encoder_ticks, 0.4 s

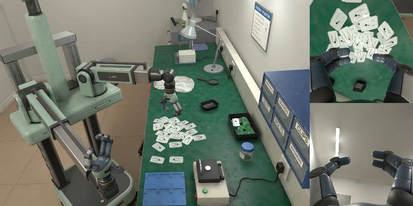R joints 1 76 259 0 104 -62, 708 -176 1194, 0 0 100, -47 88 -1, 46, tips 0 -32 130, 12 30 130, -12 31 131. L joints 29 92 64 0 -92 -30, 476 402 888, 0 0 -100, -100 3 0, 48, tips 0 33 129, 12 -32 130, -12 -32 131. Torso joints 607. Camera 1337 -422 1738, -65 53 -54, 67 73 -9
2055,2911,259,2045,3237,1347,46,0,-32,130,12,30,130,-12,31,131,2373,3094,64,2049,1005,1701,48,0,33,129,12,-32,130,-12,-32,131,607

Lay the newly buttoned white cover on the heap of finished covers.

2055,2911,259,2045,3236,1347,46,0,-32,130,12,31,130,-12,31,131,2373,3144,61,2049,952,1702,48,0,33,129,12,-32,130,-12,-32,131,607
